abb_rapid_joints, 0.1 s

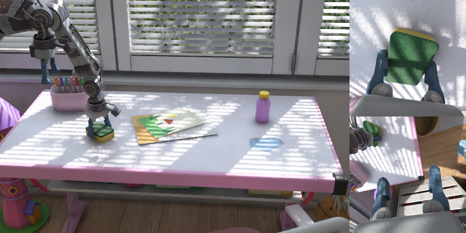R joints 145 -6 65 97 51 -50 18, 310 31 313, 0 0 -100, 0 -100 0, 72. L joints 110 -11 -6 94 -9 -15 -27, 395 190 26, 0 0 -100, -62 -79 0, 66. Torso joints 543. Base. Camera 830 -1193 863, -10 87 -48, 99 10 -2
T_ROB_R: MoveAbsJ [144.6,-5.6,65.4,96.8,50.6,-50.2,18.5], vmax, fine, tool0;
T_ROB_R: g_MoveTo 72.0;
T_ROB_L: MoveAbsJ [110.2,-11.0,-5.8,94.4,-9.4,-15.2,-27.3], vmax, fine, tool0;
T_ROB_L: g_MoveTo 66.5;
Set_torso [542.5];
Set_base [0.0,0.0,0.0];

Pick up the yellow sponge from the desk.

T_ROB_L: MoveAbsJ [110.2,-11.0,-5.8,94.5,-9.5,-15.0,-27.4], vmax, fine, tool0;
T_ROB_L: g_MoveTo 36.0;
